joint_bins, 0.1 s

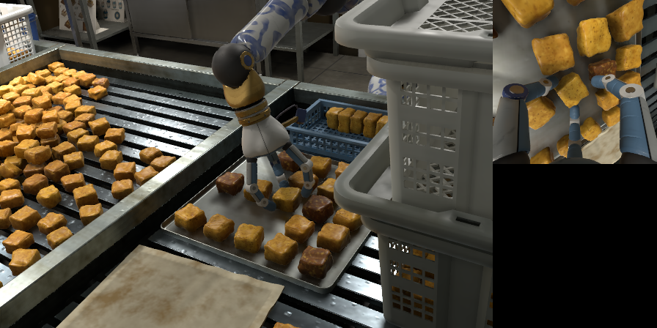R joints 24 64 35 46 -9 76 -43, 687 -25 32, 3 37 -93, 77 58 26, 58, tips 0 -37 146, 32 18 146, -32 18 147. Torso joints 388. Base. Camera 1372 419 590, -68 -52 -51, -56 82 -10

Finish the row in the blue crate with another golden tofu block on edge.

128 128 128 128 128 128 128 95 128 130 128 126 127 128 131 127 128 128 128 128 128
